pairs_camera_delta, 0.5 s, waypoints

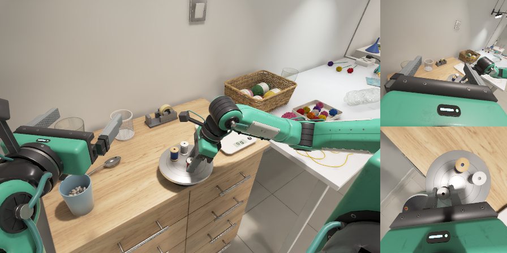R 1 117 714, -44 74 51, -3 -58 81, 30. L -191 -15 419, 10 -52 85, 99 9 -6, 110. Camera 588, 5 -81 -58

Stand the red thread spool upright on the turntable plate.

R: position x=+4 y=-14 z=-9 grip=+22 | L: position x=+0 y=+0 z=+0 rotation rx=+0.0 ry=+0.0 rz=+0.1
